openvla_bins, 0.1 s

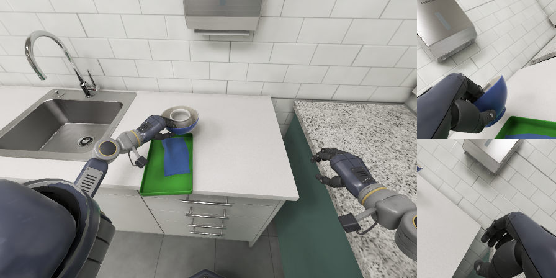R 319 85 517, -9 13 99, -13 -98 12, 31, tips 15 24 125, 21 70 125, 4 70 125, -12 71 122, -28 73 109. L -136 -26 675, 44 14 89, -49 87 10, 0, tips 18 -42 124, 20 -56 125, 4 -52 124, -12 -51 121, -28 -63 109. Camera 1497, 0 -68 -73

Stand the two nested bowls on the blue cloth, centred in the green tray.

128 128 128 128 128 128 82 128 128 128 128 128 128 128 128 128 128 128 128 128 128 128 128 127 124 131 129 129 0 128 128 128 128 128 128 128 128 128 128 128 128 128 128 128
